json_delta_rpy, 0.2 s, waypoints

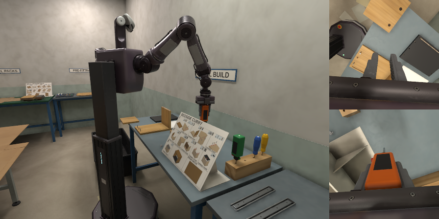R 271 -510 260, 0 1 -100, 66 -75 0, 42. L 444 292 364, 0 0 -100, 100 0 0, 22. Base. Camera -733 -910 556, 79 56 -24, 58 -82 0

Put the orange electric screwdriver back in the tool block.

{"right": {"position": {"x": -24.0, "y": -18.7, "z": -2.0}, "rotation": {"roll": 0.0, "pitch": 0.1, "yaw": -7.5}, "grip": 0.29}, "left": {"position": {"x": 0.1, "y": -1.2, "z": 0.3}, "rotation": {"roll": 0.1, "pitch": 0.0, "yaw": 0.0}}, "base": {"forward": 0.0, "left": -0.1, "turn_left": 0.0}}
